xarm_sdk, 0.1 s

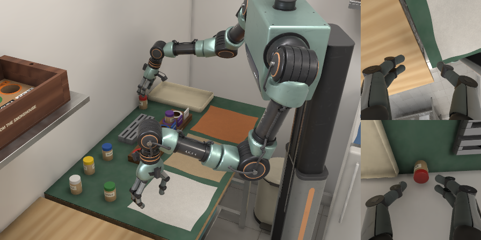R 495 -606 104, 29 -14 -95, 45 89 0, 58, tips 0 -38 146, 12 37 147, -12 37 147. L 449 224 179, 0 0 -100, -80 -61 0, 66, tips 0 42 146, 12 -41 146, -12 -41 146. Base. Camera 410 1232 1106, -4 -84 -54, -100 4 2
right.set_servo_cartesian([495.1, -606.0, 104.4, 179.8, 19.0, 153.1])
right.set_gripper_position(389)
right.move_thumb(0.0, -38.1, 145.8)
right.move_index(11.5, 36.8, 146.6)
right.move_middle(-11.5, 36.6, 146.9)
left.set_servo_cartesian([449.1, 223.9, 178.7, -179.8, -0.1, -52.7])
left.set_gripper_position(445)
left.move_thumb(0.0, 42.3, 146.0)
left.move_index(11.5, -40.8, 146.5)
left.move_middle(-11.5, -40.8, 146.5)
base.move(0.0, 0.0, 0.0)

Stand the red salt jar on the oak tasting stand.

right.set_servo_cartesian([498.8, -606.9, 103.3, 179.8, 19.0, 153.0])
right.set_gripper_position(391)
right.move_thumb(0.0, -38.2, 145.7)
right.move_index(11.5, 37.1, 146.7)
right.move_middle(-11.5, 36.9, 147.1)
left.set_servo_cartesian([449.2, 224.0, 178.7, -179.9, -0.2, -52.7])
left.set_gripper_position(447)
left.move_thumb(0.0, 42.9, 145.5)
left.move_index(11.5, -41.2, 146.5)
left.move_middle(-11.5, -41.2, 146.5)
